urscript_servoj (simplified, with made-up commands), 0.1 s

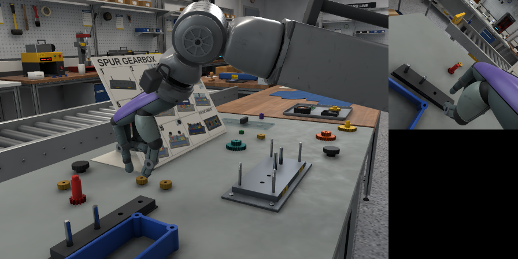R joints -50 105 243 -19 -73 30, 597 592 953, 0 0 -100, 94 35 0, 5, tips 15 31 122, 15 65 123, 7 36 86, -8 31 78, -18 32 70. Torso joints 467. Base. Camera 161 812 1137, 77 -59 -25, -61 -79 -2
servoj([-0.8784, 1.8319, 0.243, -0.3259, -1.2664, 0.5314])
rq_move(241)
set_thumb([0.015, 0.031, 0.122])
set_index([0.015, 0.065, 0.123])
set_middle([0.007, 0.036, 0.086])
set_ring([-0.008, 0.031, 0.078])
set_little([-0.018, 0.032, 0.070])
set_torso([0.467])
set_base([0.000, 0.000, 0.0000])

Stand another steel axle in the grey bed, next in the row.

servoj([-0.9156, 1.8039, 0.278, -0.3491, -1.2528, 0.5762])
rq_move(240)
set_thumb([0.015, 0.030, 0.122])
set_middle([0.007, 0.036, 0.087])
set_little([-0.017, 0.032, 0.070])
set_base([0.000, 0.000, -0.0001])
